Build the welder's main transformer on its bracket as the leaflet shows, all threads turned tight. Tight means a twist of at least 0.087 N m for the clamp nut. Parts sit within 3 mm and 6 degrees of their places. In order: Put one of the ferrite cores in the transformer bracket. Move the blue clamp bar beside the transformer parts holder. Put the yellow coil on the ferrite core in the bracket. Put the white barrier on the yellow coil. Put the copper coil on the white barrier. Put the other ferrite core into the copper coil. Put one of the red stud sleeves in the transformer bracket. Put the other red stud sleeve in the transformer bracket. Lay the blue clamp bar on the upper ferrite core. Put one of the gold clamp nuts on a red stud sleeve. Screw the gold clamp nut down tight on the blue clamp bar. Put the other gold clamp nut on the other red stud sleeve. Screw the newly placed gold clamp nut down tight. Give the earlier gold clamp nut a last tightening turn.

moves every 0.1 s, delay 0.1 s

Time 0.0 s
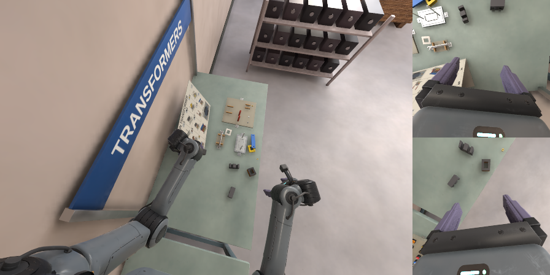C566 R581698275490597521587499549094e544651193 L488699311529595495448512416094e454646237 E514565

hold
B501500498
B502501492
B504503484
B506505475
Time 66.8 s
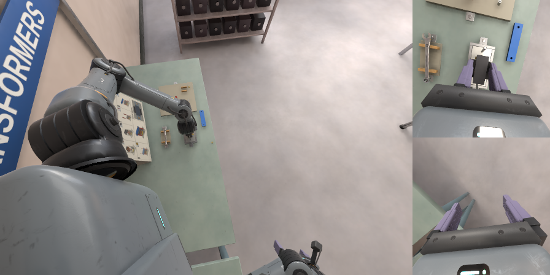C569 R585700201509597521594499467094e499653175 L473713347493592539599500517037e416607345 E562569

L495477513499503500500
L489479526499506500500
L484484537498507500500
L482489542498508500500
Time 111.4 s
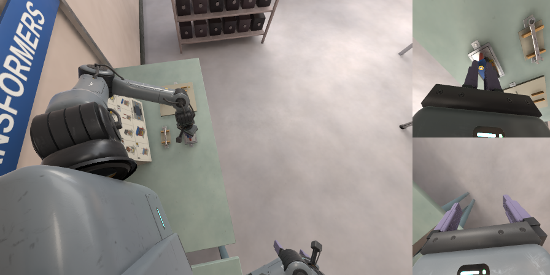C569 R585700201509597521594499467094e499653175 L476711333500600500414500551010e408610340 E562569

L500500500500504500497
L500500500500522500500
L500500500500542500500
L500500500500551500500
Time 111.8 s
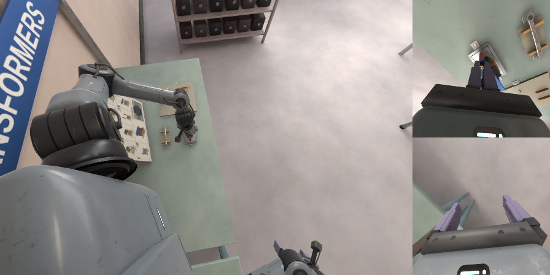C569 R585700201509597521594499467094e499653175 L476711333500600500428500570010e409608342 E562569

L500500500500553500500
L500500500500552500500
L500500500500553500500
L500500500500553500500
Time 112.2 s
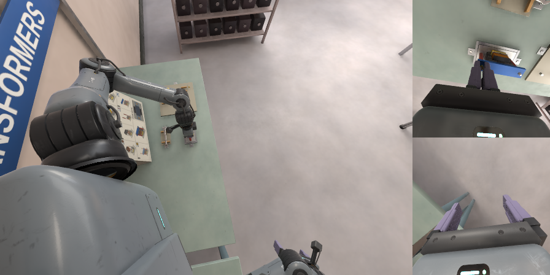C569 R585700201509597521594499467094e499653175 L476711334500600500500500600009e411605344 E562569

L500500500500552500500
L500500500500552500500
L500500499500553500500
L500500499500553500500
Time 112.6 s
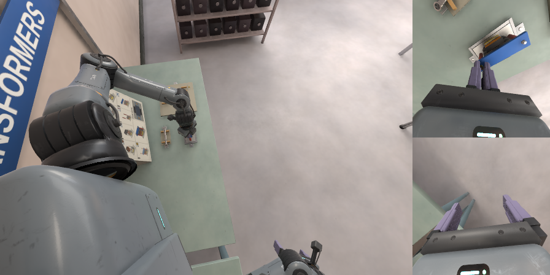C569 R585700201509597521594499467094e499653175 L476711334500600500572500569009e413603346 E562569

L500500499500553500500
L500500499500552500500
L500500499500552500500
L500500499500553500500
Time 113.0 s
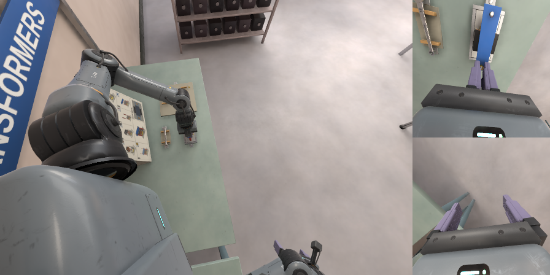C569 R585700201509597521594499467094e499653175 L476711334500600500600500496009e414601347 E562569

L500500499500553500500
L500500499500552500500
L500500499500552500500
L500500499500553500500
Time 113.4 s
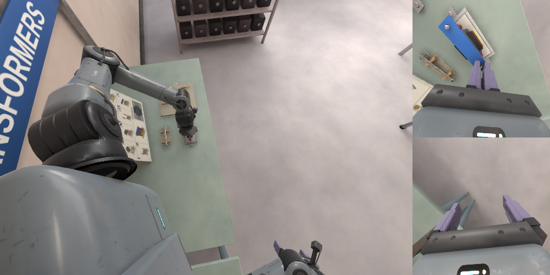C569 R585700201509597521594499467094e499653175 L476711334500600500566500425009e415600348 E562569

L500500499499553500500
L500500500499552500500
L500500500500552500500
L500500500501553500500
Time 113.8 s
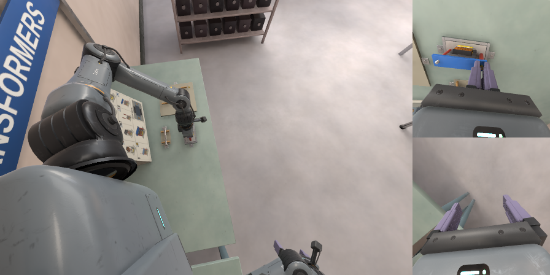C569 R585700201509597521594499467094e499653175 L476711333500600500492500400009e416598349 E562569

L500500500500553500500
L500500500500552500500
L500500500500549500500
L500500500500530500500
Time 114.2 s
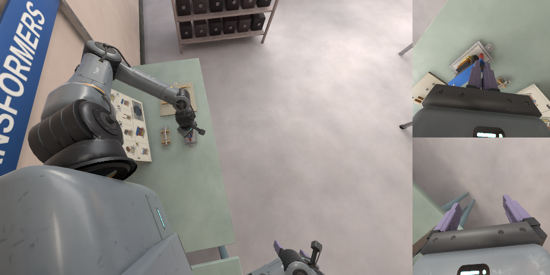C569 R585700201509597521594499467094e499653175 L476711333500600500423500436010e417597350 E562569

L500500500500510500500
hold
hold
L500500500500500500509
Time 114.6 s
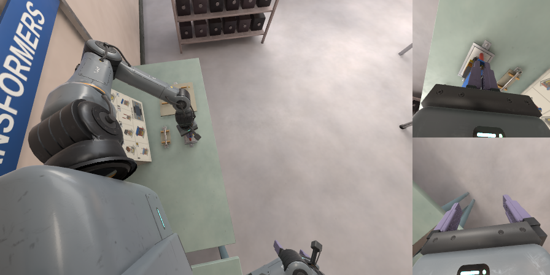C569 R585700201509597521594499467094e499653175 L476711333500600500413500451009e417597350 E562569

hold
hold
hold
L500500500500496500500
L500500500500477500500
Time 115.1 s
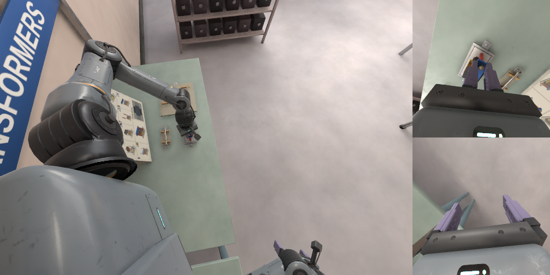C569 R585700201509597521594499467094e499653175 L476711333500600500413500451018e417597350 E562569

L500500500500458500500
L500500500500449500500
L500500500500447500500
L500500500500448500500
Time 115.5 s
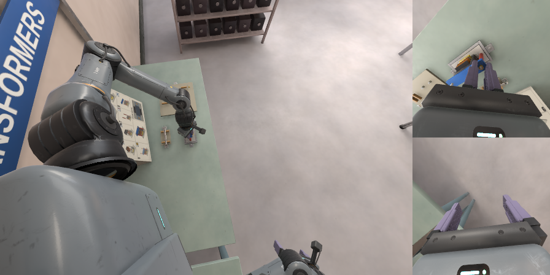C569 R585700201509597521594499467094e499653175 L476711333500600500459500409018e416598350 E562569

L500500500500448500500
L500500500500447500500
L500500500500448500500
L500500500500448500500
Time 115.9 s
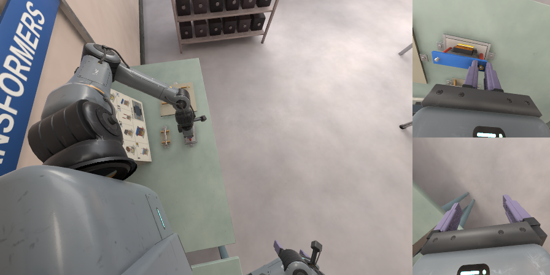C569 R585700201509597521594499467094e499653175 L476711334500600500537500407018e415599349 E562569

L500500500500447500500
L500500500500447500500
L500500500500448500500
L500500500500448500500
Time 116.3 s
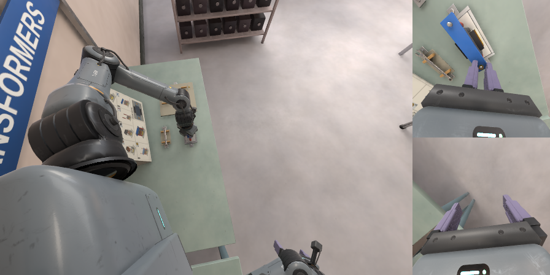C569 R585700201509597521594499467094e499653175 L476711334500600500593500463018e414601348 E562569

L500500500500448500500
L500500500500447500500
L500500500500447500500
L500500500500448500500
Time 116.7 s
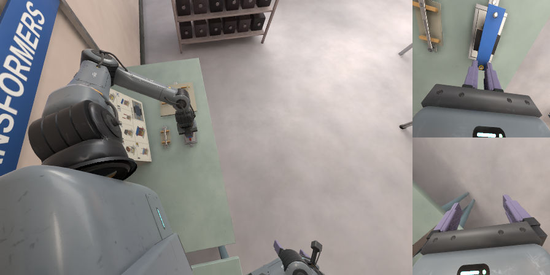C569 R585700201509597521594499467094e499653175 L476711334500600500591500541018e413603346 E562569

L500500500500448500500
L500500500500447500500
L500500500500447500500
L500500500500448500500
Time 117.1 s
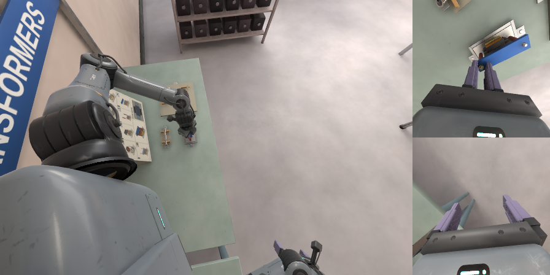C569 R585700201509597521594499467094e499653175 L476711334500600500534500594018e412605345 E562569

L500500500500448500500
L500500500500447500500
L500500499500447500500
L500500499500448500500
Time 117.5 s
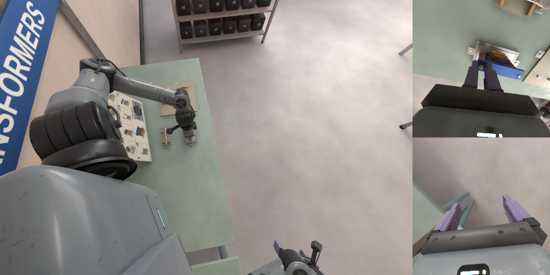C569 R585700201509597521594499467094e499653175 L476711333500600500456500590018e410608342 E562569

L500500500500451500500
L500500500500469500500
hold
hold
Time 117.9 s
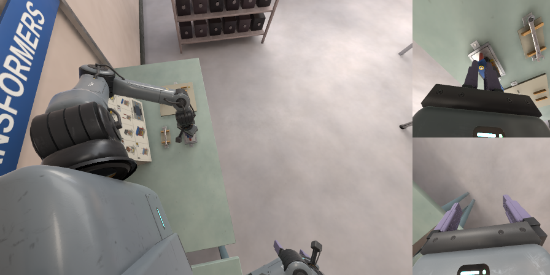C569 R585700201509597521594499467094e499653175 L476711333500600500414499551018e409610340 E562569

L500500500500500499490
hold
hold
hold
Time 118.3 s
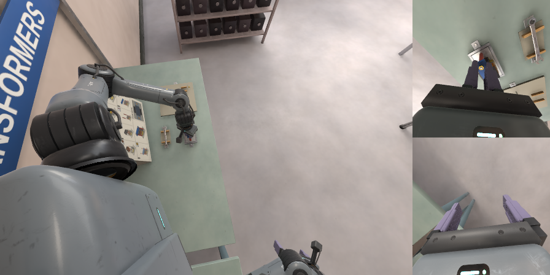C569 R585700201509597521594499467094e499653175 L476711333500600500414500551018e408609340 E562569

hold
L500500500
L500500500500500501497
hold
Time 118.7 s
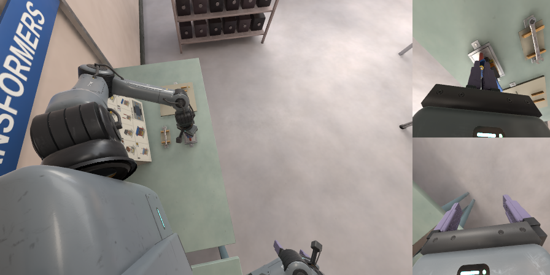C569 R585700201509597521594499467094e499653175 L476711333500600500414500551010e409610340 E562569

L500500500500504500500
L500500500500523500500
L500500500500542500500
L500500500500550500500
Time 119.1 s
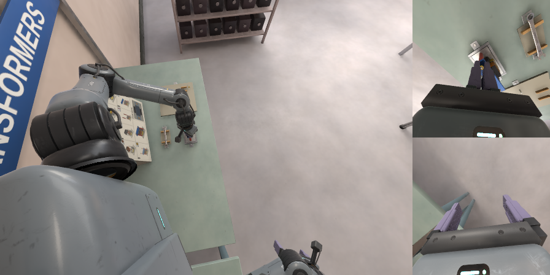C569 R585700201509597521594499467094e499653175 L476711333500600500429500570009e409608342 E562569

L500500500500553500500
L500500500500553500500
L500500500500553500500
L500500500500552500500
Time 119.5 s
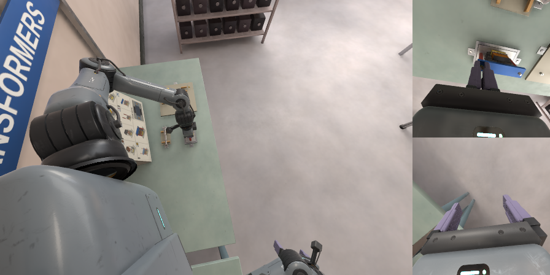C569 R585700201509597521594499467094e499653175 L476711334500600500501500600009e411605344 E562569

L500500500500552500500
L500500500500552500500
L500500499500553500500
L500500499500553500500
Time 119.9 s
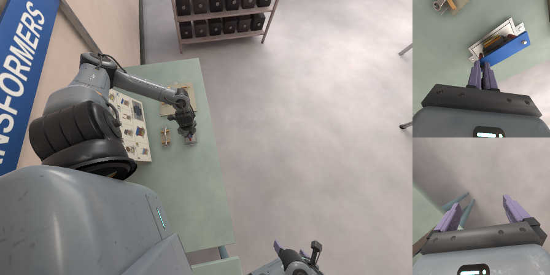C569 R585700201509597521594499467094e499653175 L476711334500600500572500569009e413603346 E562569

L500500499500552500500
L500500499500552500500
L500500499500553500500
L500500499500553500500
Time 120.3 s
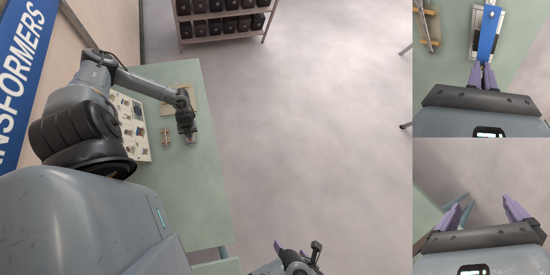C569 R585700201509597521594499467094e499653175 L476711334500600500600500496009e414601347 E562569

L500500499500553500500
L500500499500552500500
L500500499500552500500
L500500499500552500500
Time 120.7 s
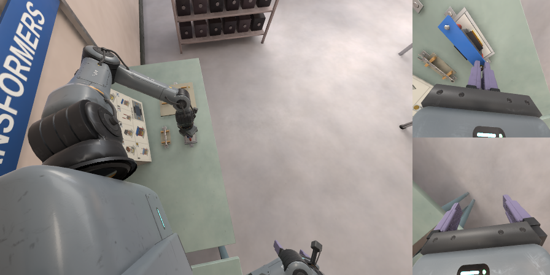C569 R585700201509597521594499467094e499653175 L476711334500600500566500425009e415600348 E562569

L500500500500553500500
L500500500500553500500
L500500500500552500500
L500500500500552500500
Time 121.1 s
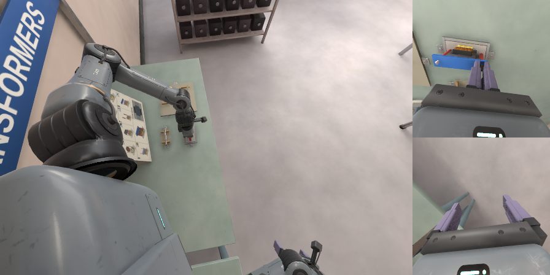C569 R585700201509597521594499467094e499653175 L476711334500600500491500400009e416599349 E562569

L500500500500553500500
L500500500500553500500
L500500500500549500500
L500500500500530500500
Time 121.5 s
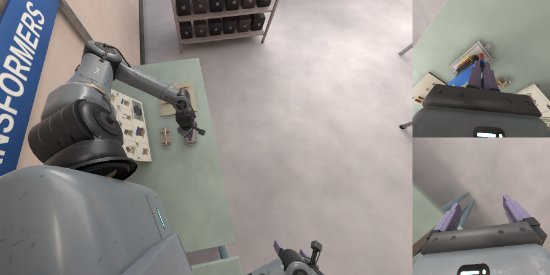C569 R585700201509597521594499467094e499653175 L476711333500600500423500437009e417598350 E562569

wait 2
L500500500500500500500
hold
L500500500500500500509
hold
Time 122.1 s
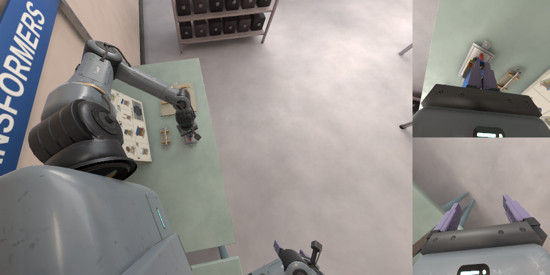C569 R585700201509597521594499467094e499653175 L476711333500600500413500451009e417597350 E562569

hold
hold
hold
hold
L500500500500496500500
